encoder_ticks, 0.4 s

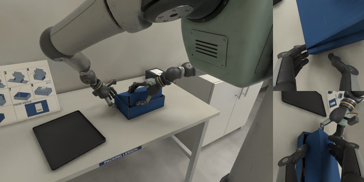R joints 27 33 -69 103 -14 -29 81, 487 66 117, 45 65 -60, 77 5 63, 55, tips 0 -38 145, 23 35 147, 0 35 147, -23 38 147. L joints 63 33 -97 59 -40 21 98, 600 146 49, 6 -57 -82, -93 26 -26, 54, tips 0 37 145, 23 -36 147, 0 -35 146, -23 -36 146. Torso joints 869. Base. Camera -189 439 577, 76 -43 -48, -48 -88 2
2356,2421,1258,3222,1889,1723,2967,55,0,-38,145,23,35,147,0,35,147,-23,38,147,2762,2421,942,2724,1592,2288,3161,54,0,37,145,23,-36,147,0,-35,146,-23,-36,146,869,0,0,2048

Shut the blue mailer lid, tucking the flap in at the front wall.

2392,2404,1302,3211,1701,1717,3144,72,0,-48,145,23,44,147,0,44,147,-23,46,146,2762,2423,943,2728,1592,2287,3161,55,0,36,145,23,-33,146,0,-35,146,-23,-36,146,869,0,0,2048
